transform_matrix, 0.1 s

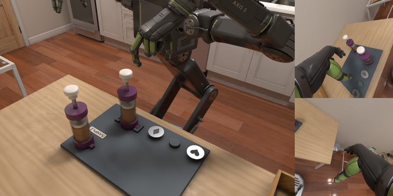R 355 -207 324, -1 0 -100, 100 0 -1, 96, tips 15 -12 123, 21 106 124, 4 106 125, -13 107 122, -28 104 102. L 352 337 311, 2 -2 -100, -95 32 -2, 70, tips 15 -4 125, 24 -89 126, 7 -89 126, -10 -40 66, -21 -39 60. Base. Camera 711 787 615, -48 -63 -61, -80 60 0
right matrix: -0.001 1.000 -0.007 0.355 1.000 0.001 -0.001 -0.207 -0.001 -0.007 -1.000 0.324; gripper: 0.096; thumb: 0.015 -0.012 0.123; index: 0.021 0.106 0.124; middle: 0.004 0.106 0.125; ring: -0.013 0.107 0.122; little: -0.028 0.104 0.102
left matrix: -0.320 -0.947 0.019 0.352 -0.947 0.319 -0.015 0.337 0.008 -0.023 -1.000 0.311; gripper: 0.070; thumb: 0.015 -0.004 0.125; index: 0.024 -0.089 0.126; middle: 0.007 -0.089 0.126; ring: -0.010 -0.040 0.066; little: -0.021 -0.039 0.060
base: 0.000 0.000 0.000

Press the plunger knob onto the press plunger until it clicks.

right matrix: 0.000 1.000 -0.007 0.355 1.000 0.000 -0.001 -0.207 -0.001 -0.007 -1.000 0.323
left matrix: -0.151 -0.988 0.013 0.342 -0.989 0.151 -0.008 0.364 0.006 -0.014 -1.000 0.321; ring: -0.010 -0.040 0.065; little: -0.021 -0.039 0.059
